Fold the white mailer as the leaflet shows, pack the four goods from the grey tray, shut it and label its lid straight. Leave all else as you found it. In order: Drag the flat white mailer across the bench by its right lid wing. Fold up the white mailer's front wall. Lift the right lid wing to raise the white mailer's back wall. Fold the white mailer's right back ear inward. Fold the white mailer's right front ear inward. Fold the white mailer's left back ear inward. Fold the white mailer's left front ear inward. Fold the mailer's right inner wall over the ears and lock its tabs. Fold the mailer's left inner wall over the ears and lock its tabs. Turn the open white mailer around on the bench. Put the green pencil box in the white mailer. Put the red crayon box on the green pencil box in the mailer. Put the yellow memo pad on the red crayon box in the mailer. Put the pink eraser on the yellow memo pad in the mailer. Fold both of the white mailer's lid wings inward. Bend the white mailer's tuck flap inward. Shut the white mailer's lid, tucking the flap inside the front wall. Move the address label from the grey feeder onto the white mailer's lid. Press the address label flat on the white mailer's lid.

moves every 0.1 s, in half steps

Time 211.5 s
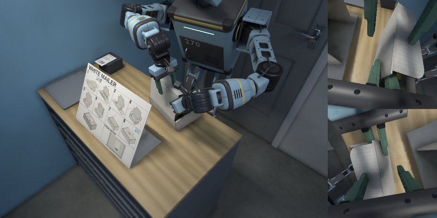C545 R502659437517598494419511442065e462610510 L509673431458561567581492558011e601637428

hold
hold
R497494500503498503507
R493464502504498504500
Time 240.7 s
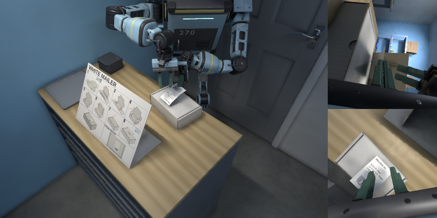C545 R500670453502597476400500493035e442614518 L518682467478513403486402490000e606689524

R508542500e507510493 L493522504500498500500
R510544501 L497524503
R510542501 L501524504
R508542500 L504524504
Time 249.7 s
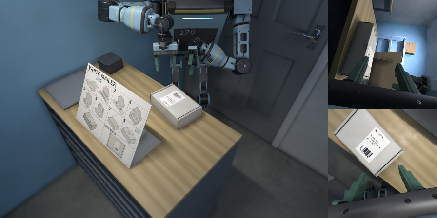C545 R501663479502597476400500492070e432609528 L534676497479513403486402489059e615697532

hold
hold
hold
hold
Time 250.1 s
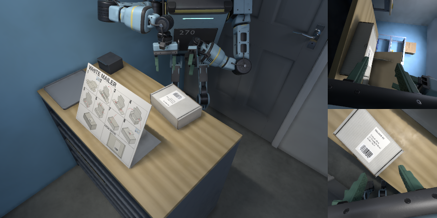C545 R501663479502597476400500492070e432609528 L534676497479513403486402489059e615697532

hold
hold
hold
hold
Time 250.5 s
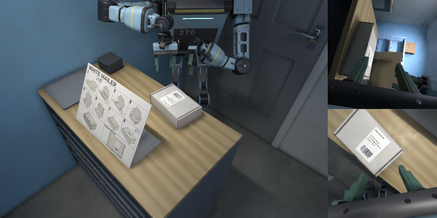C545 R501663479502597476400500492070e432609528 L534676497479513403486402489059e615697532

done
